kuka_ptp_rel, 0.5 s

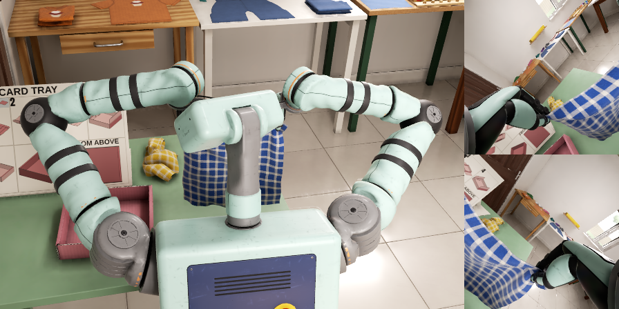R joints 118 75 -49 131 130 -125 128, 445 -143 289, 15 4 -99, 99 -1 15, 0, tips 12 31 105, 17 41 105, 3 39 106. L joints 129 62 -57 122 134 -131 136, 446 80 308, 12 0 -99, -99 0 -12, 0, tips 12 -38 104, 21 -39 105, 3 -38 105. Torso joints 124. Base. Camera -636 157 972, 81 -14 -57, -16 -99 3

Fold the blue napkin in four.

R: PTP_REL {A1 5.86, A2 -0.78, A3 -2.48, A4 -2.79, A5 7.06, A6 -2.86, A7 -0.08}
L: PTP_REL {A1 2.15, A2 1.57, A3 -0.66, A4 1.71, A5 3.37, A6 0.70, A7 1.08}
